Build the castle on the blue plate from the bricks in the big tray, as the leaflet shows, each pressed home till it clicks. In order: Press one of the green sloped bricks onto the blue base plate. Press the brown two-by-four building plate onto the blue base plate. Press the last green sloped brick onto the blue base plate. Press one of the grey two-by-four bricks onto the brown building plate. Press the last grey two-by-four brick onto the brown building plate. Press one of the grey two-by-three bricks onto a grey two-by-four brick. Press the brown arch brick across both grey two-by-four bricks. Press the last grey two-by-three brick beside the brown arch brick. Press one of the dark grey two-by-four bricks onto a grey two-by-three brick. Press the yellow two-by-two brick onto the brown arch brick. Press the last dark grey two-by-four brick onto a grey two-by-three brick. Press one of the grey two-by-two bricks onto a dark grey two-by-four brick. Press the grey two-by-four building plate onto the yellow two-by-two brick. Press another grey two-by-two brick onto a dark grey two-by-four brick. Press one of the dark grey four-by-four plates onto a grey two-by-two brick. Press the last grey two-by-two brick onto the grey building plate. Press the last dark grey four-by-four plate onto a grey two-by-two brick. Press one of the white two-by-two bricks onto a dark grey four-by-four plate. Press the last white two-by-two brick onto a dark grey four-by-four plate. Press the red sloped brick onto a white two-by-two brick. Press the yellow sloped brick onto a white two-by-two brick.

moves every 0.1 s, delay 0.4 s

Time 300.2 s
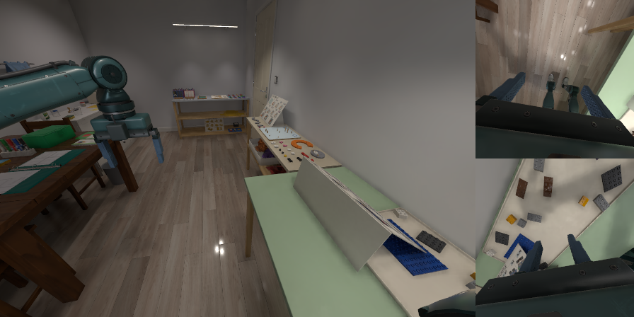C531 R654582270500600501453500412050e614508209 L432560344499600500598501519110e396522281

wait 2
B494500500
B483500500
B471500500
B461500499
B453500499
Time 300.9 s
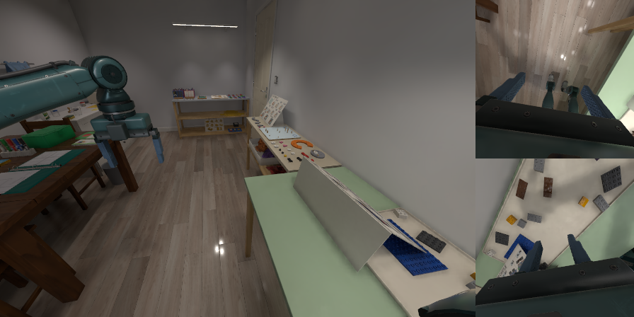C531 R654582270500600500453500412050e614508209 L432560344499600500598501519110e396522281

B445500499
B440501499
B437501499
B436500499
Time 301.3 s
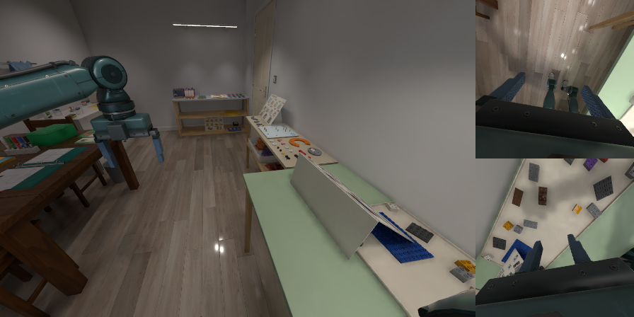C531 R654582270500600500453500412050e614508209 L432560344499600499598501519110e396522281

B438500499
B443500499
B449500499
B456500499
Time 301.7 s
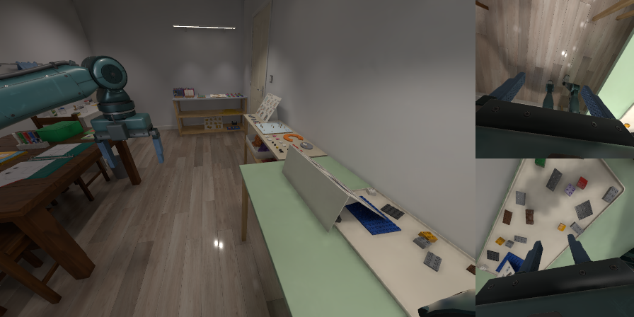C531 R654582270500600500453500412050e614508209 L432560344499600500598501519110e396522281

B466501499
B476501500
B488500500
hold
